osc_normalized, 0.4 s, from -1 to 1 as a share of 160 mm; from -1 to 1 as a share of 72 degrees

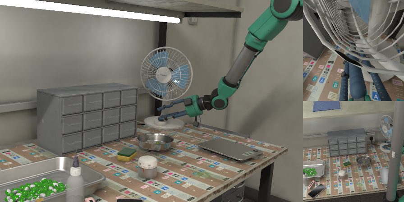R 801 707 66, 37 85 -38, 87 -17 46, 46. Camera -841 886 450, 98 -7 -19, -6 -100 5

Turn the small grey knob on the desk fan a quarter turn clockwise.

[0.004, 0.004, -0.005, 0.000, 0.000, 0.000, 0.53]
